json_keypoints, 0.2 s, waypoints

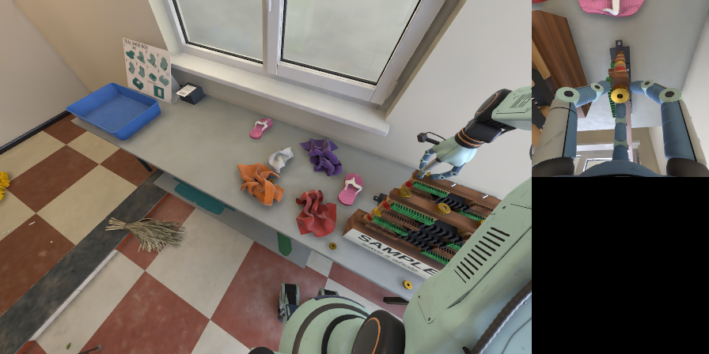R 476 -279 252, 0 0 -100, 56 -83 0, 35, tips 0 -26 147, 22 13 147, -22 13 147. Base. Camera 42 220 774, 54 8 -84, 14 -99 0
{"arm": {"points": [476.8, -278.6, 371.8, 460.9, -256.0, 251.8, 491.6, -301.8, 251.8], "thumb": [0.0, -25.6, 146.7], "index": [21.9, 12.9, 146.6], "middle": [-22.0, 13.2, 147.0]}, "base": [0.0, 0.0, 0.000]}

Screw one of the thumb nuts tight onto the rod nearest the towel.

{"arm": {"points": [476.7, -278.6, 371.7, 451.4, -266.7, 251.8, 501.1, -291.5, 251.7], "thumb": [0.0, -26.0, 146.8], "index": [22.5, 13.2, 146.6], "middle": [-21.8, 13.1, 147.0]}}
